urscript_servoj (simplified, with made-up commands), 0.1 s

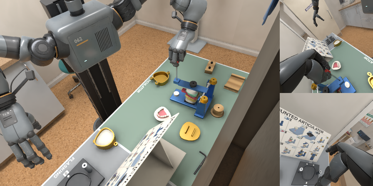R joints 45 131 -40 114 -67 53 -158, 468 -379 309, -1 0 -100, 98 -17 -1, 96, tips 17 -13 122, 29 106 123, 6 107 125, -18 107 121. L joints 100 105 -89 128 136 -54 -43, 454 206 237, 2 -6 -100, -25 97 -6, 7, tips 17 -34 123, 24 -57 124, 6 -59 124, -13 -42 57. Torso joints 662. Base. Camera 888 -260 766, -57 34 -75, 63 77 -14
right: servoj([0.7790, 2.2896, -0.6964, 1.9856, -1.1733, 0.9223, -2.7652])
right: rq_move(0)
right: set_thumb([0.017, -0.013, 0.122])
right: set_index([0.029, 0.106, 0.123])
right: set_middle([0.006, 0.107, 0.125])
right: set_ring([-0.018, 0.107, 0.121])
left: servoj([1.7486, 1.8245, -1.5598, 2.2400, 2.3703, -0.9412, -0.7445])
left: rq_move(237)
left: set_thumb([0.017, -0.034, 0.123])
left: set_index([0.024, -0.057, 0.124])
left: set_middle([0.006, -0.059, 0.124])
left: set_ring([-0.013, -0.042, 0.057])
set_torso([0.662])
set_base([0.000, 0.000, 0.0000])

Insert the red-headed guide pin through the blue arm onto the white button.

right: servoj([0.7797, 2.2901, -0.6969, 1.9853, -1.1724, 0.9226, -2.7661])
left: servoj([1.7473, 1.8109, -1.6478, 2.2630, 2.3316, -0.8651, -0.7756])
left: rq_move(255)
left: set_thumb([0.018, -0.046, 0.120])
left: set_index([0.023, -0.051, 0.122])
left: set_middle([0.006, -0.053, 0.122])
